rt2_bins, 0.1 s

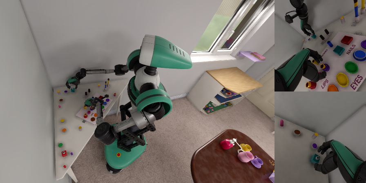R 564 -364 51, 1 0 -100, 99 -10 1, 41, tips 15 19 124, 24 75 125, 6 75 125, -10 40 66, -21 39 59. L 372 -130 55, 2 -1 -100, -64 77 -3, 38, tips 15 -20 125, 23 -73 125, 7 -74 125, -10 -40 65, -22 -40 58. Base. Camera 292 571 1019, -28 -66 -70, -96 16 23

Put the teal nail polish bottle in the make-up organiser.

0 128 129 124 128 128 129 157 128 131 128 128 125 128 128 126 128 128 128 128 128 128 128 136 136 134 128 128 136 147 128 128 128 128 128 128 128 128 128 128 128 128 128 128 128 128 128 128
